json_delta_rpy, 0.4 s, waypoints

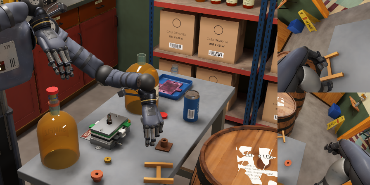R 494 34 459, 0 0 -100, 100 0 0, 96, tips 15 -12 123, 21 106 124, 4 106 125, -13 107 122, -28 104 102. L 641 301 121, 0 -1 -100, -86 51 0, 37, tips 15 -20 125, 23 -72 126, 6 -72 126, -10 -40 66, -21 -39 59. Camera 1517 -562 987, -65 60 -47, 68 73 0

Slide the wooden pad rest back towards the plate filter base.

{"right": {"position": {"x": -0.2, "y": -0.1, "z": 0.1}}, "left": {"position": {"x": 21.8, "y": -1.3, "z": -71.7}, "rotation": {"roll": 0.6, "pitch": -0.3, "yaw": -14.2}, "grip": 0.35, "thumb": {"thumb_x": 0.0, "thumb_y": -2.0, "thumb_z": 0.0}, "index": {"index_x": 0.0, "index_y": 1.0, "index_z": 0.0}, "middle": {"middle_x": 0.0, "middle_y": 0.0, "middle_z": -1.0}, "ring": {"ring_x": 0.0, "ring_y": -1.0, "ring_z": 0.0}, "little": {"little_x": -0.1, "little_y": -0.1, "little_z": 0.1}}}
